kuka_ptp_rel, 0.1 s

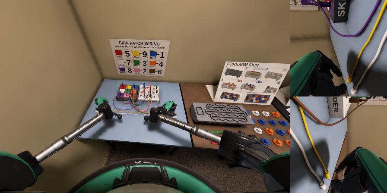R joints 32 24 -72 88 -20 -102 49, 437 -198 35, -4 -77 -64, 99 -10 5, 7, tips 15 31 124, 15 63 125, 6 44 74, -10 40 66, -21 39 59. L joints 15 37 -44 93 -26 -73 33, 479 336 35, 9 76 -64, -100 7 -5, 8, tips 15 -30 124, 16 -62 126, 6 -44 75, -10 -40 66, -21 -39 59. Torso joints 365. Base. Head 0 49. Camera 89 0 618, 64 0 -77, 0 -100 0

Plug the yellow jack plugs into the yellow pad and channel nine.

R: PTP_REL {A1 -0.23, A2 -0.41, A3 -0.11, A4 -1.16, A5 -0.22, A6 0.71, A7 0.51}
R: GRIP(7.2)
L: PTP_REL {A1 0.22, A2 -0.90, A3 -0.39, A4 -1.35, A5 -1.00, A6 -0.23, A7 0.51}
L: GRIP(8.5)
